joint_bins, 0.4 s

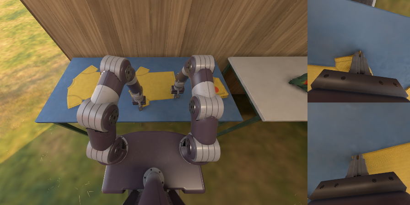R joints -1 49 12 91 1 27 -2, 492 -183 14, 0 1 -100, -4 100 1, 5. L joints -14 30 34 101 1 14 16, 394 104 14, 1 0 -100, -4 100 -1, 4. Torso joints 690. Base. Head 0 60. Camera 8 -1 749, 50 0 -87, 0 -100 0

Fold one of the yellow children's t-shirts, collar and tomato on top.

128 118 130 138 128 126 128 16 127 118 129 138 128 128 130 15 128 128 128 128 128 128
